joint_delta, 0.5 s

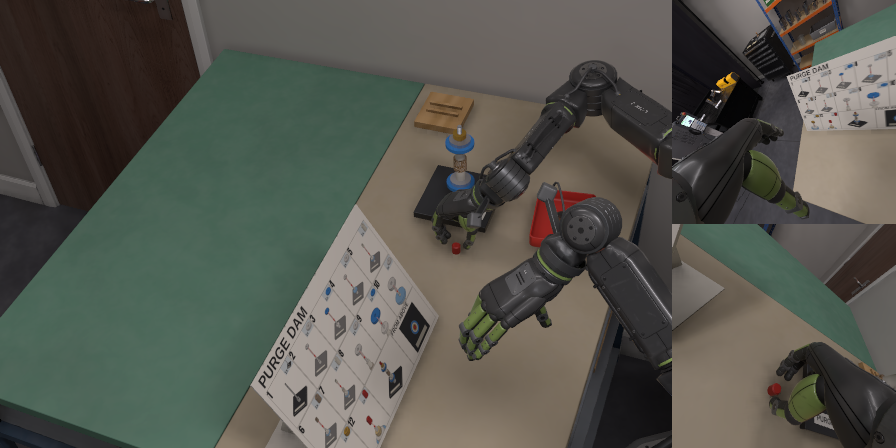R joints 86 78 -92 117 49 -82 89, 450 -419 37, 0 1 -100, 71 -71 0, 32, tips 15 23 124, 24 69 125, 7 71 125, -10 40 66, -21 39 60. L joints 115 21 -71 80 -104 102 -125, 525 75 364, 0 0 -100, -100 0 0, 96, tips 15 12 123, 21 -106 124, 4 -106 125, -13 -107 122, -28 -104 102. Torso joints 392. Base. Camera 838 887 1459, -8 -71 -70, -97 21 -10

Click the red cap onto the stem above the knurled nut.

R471497488492473528520484t500508500i500490500m500490500r500500500l500500500 B500500500
